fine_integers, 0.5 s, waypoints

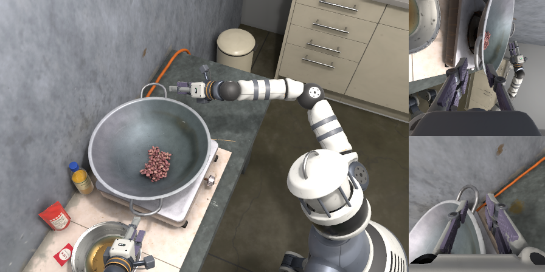R 703 -335 252, 90 -9 -44, -34 -76 -55, 34. L 584 198 264, 21 -82 -53, 18 -50 85, 35. Camera 260 477 1304, 21 -52 -83, -92 -39 0
70290,-33490,25226,-22703,8936,-14699,3363,58363,19835,26377,21043,3214,1184,3509

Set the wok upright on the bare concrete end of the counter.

76042,-34101,22328,-22704,8932,-14713,3363,59792,14431,22848,21038,3231,1178,3509
